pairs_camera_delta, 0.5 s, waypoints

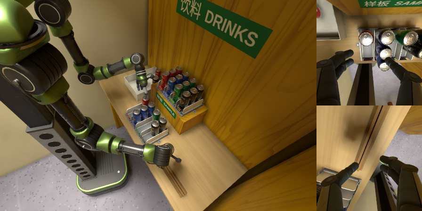R 35 316 887, -7 64 76, -48 65 -59, 49, tips 0 -33 145, 12 32 146, -12 33 146. L -108 -89 1069, -6 64 76, 44 70 -56, 73, tips 0 46 146, 12 -44 146, -12 -44 146. Base. Camera 1010, 6 -64 -77

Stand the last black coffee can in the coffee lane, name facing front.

R: position x=+0 y=+0 z=+0 rotation rx=-0.1 ry=+0.0 rz=+0.0 grip=+1 thumb thumb_x=+0 thumb_y=+0 thumb_z=+0 index index_x=+0 index_y=+0 index_z=+0 middle middle_x=+0 middle_y=+0 middle_z=+0 | L: position x=+71 y=-154 z=+136 rotation rx=+2.2 ry=-16.1 rz=-19.1 grip=+1 thumb thumb_x=+0 thumb_y=+0 thumb_z=+0 index index_x=+0 index_y=+0 index_z=+0 middle middle_x=+0 middle_y=+0 middle_z=+0 | base forward=+0 left=+0 turn_left=+0.0
